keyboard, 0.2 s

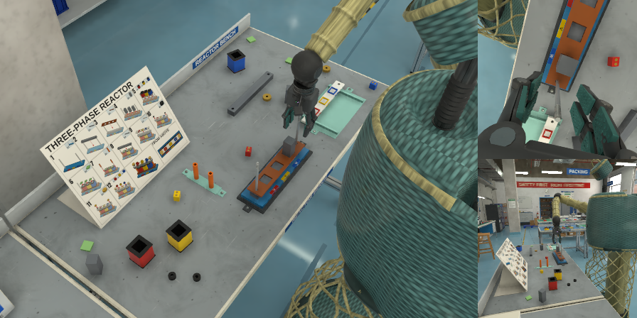R 189 1104 1053, 0 100 0, -85 0 53, 56. Base. Camera 1253, 0 77 64, 100 0 0

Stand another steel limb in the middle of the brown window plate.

> d30 f3 w38 q3
